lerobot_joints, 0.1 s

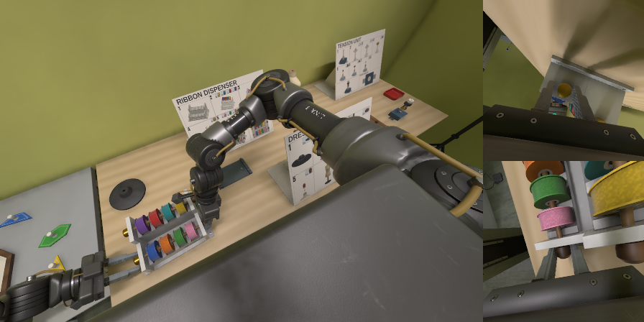R joints 79 8 -109 113 -56 -6 -81, 312 9 57, -26 27 -93, 97 5 -26, 26. L joints 14 70 -55 115 -35 22 35, 294 250 54, -1 -87 -49, 98 7 -16, 34. Torso joints 783. Base. Camera 114 -31 667, 51 -25 -83, -44 -90 0
{"right_j1.pos": 79.2, "right_j2.pos": 8.2, "right_j3.pos": -109.3, "right_j4.pos": 113.2, "right_j5.pos": -55.7, "right_j6.pos": -6.4, "right_j7.pos": -80.5, "right_grip.pos": 23, "left_j1.pos": 14.3, "left_j2.pos": 70.5, "left_j3.pos": -55.1, "left_j4.pos": 115.0, "left_j5.pos": -34.9, "left_j6.pos": 22.5, "left_j7.pos": 34.7, "left_grip.pos": 31, "t1.pos": 783.3, "forward.pos": 0.0, "left.pos": 0.0, "turn_left.pos": 0.0}

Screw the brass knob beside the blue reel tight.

{"right_j1.pos": 79.2, "right_j2.pos": 8.2, "right_j3.pos": -109.3, "right_j4.pos": 113.2, "right_j5.pos": -55.6, "right_j6.pos": -6.4, "right_j7.pos": -80.5, "right_grip.pos": 11, "left_j1.pos": 25.1, "left_j2.pos": 62.2, "left_j3.pos": -57.5, "left_j4.pos": 101.9, "left_j5.pos": -56.6, "left_j6.pos": 36.9, "left_j7.pos": 53.2, "left_grip.pos": 31, "t1.pos": 783.3, "forward.pos": 0.0, "left.pos": 0.1, "turn_left.pos": 0.0}
